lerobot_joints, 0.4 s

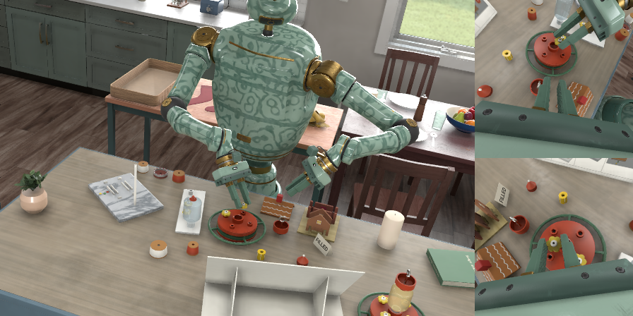R joints 63 -3 -70 75 -148 64 -16, 510 195 909, 27 65 -71, 93 -38 1, 25. L joints -10 71 10 123 -106 62 -47, 425 311 959, 44 -55 -71, -79 -62 -1, 13. Torso joints 322. Base. Camera 1774 769 1855, -78 -38 -50, -49 87 11
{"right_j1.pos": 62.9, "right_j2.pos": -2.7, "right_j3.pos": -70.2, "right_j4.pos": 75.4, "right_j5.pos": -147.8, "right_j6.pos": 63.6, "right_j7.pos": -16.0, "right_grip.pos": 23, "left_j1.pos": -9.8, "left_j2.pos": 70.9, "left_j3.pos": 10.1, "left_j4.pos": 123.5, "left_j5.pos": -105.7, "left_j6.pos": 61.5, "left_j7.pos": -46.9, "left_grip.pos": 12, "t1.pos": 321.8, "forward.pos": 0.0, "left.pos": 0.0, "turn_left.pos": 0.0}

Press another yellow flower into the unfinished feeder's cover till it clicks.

{"right_j1.pos": 62.6, "right_j2.pos": -3.6, "right_j3.pos": -70.6, "right_j4.pos": 74.5, "right_j5.pos": -149.0, "right_j6.pos": 62.9, "right_j7.pos": -15.2, "right_grip.pos": 0, "left_j1.pos": -9.8, "left_j2.pos": 70.9, "left_j3.pos": 10.2, "left_j4.pos": 123.4, "left_j5.pos": -105.6, "left_j6.pos": 61.5, "left_j7.pos": -47.0, "left_grip.pos": 12, "t1.pos": 321.8, "forward.pos": 0.0, "left.pos": 0.0, "turn_left.pos": 0.0}
